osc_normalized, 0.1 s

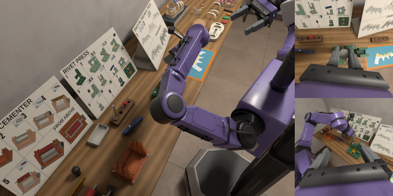R 291 -88 1206, 48 74 -46, 86 -51 6, 94. L 499 87 1025, 59 -1 -81, -2 -100 0, 29. Base. Camera 51 756 1649, 43 -50 -75, -75 -66 0

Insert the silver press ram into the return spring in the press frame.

[0.000, 0.000, 0.000, 0.000, 0.000, 0.000, -1.00, 0.000, 0.001, -0.007, 0.000, 0.000, 0.000, 0.62, 0.000, 0.000, 0.000]
